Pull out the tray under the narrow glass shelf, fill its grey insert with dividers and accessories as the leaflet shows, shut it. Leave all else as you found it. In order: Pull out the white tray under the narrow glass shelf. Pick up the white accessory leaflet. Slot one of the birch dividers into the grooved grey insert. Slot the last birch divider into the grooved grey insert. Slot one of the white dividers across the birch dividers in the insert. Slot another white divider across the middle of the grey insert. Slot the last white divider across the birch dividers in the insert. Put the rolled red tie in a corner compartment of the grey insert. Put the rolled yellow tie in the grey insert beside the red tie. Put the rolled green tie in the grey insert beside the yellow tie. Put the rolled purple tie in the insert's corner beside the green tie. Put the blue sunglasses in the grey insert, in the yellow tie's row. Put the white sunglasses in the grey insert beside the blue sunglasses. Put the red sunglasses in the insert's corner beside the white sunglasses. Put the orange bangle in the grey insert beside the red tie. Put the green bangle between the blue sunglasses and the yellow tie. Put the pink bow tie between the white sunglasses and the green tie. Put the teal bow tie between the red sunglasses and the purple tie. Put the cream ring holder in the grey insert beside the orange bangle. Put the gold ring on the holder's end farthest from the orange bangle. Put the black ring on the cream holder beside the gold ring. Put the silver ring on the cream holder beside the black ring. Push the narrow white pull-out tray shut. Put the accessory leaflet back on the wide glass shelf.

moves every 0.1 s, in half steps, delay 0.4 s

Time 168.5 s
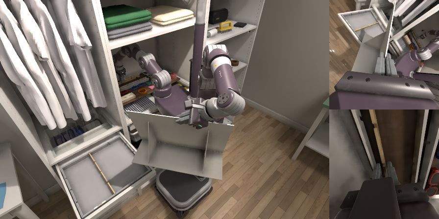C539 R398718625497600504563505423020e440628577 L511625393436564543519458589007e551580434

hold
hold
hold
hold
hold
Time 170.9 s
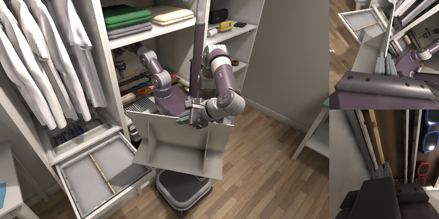C539 R400703622494600507563509423005e445615573 L511625393436564543519458589007e551580435

B502533500
B503543501
B504551501
R503496497 B504557501
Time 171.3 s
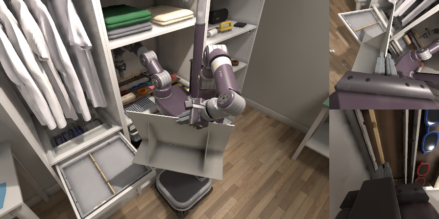C539 R401704621495600507563508423005e446615571 L512625392436564543519458589007e552580433

B505563501
B505566501
B505567501
B505565501
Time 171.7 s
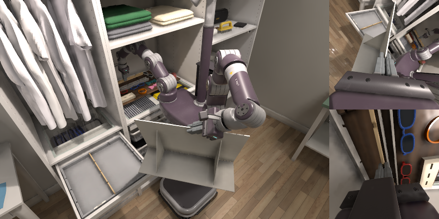C539 R411703606494600507563509423005e456614557 L523625377436563543518458589007e562580418

B505563501
B504559501
B504551500
B503542500
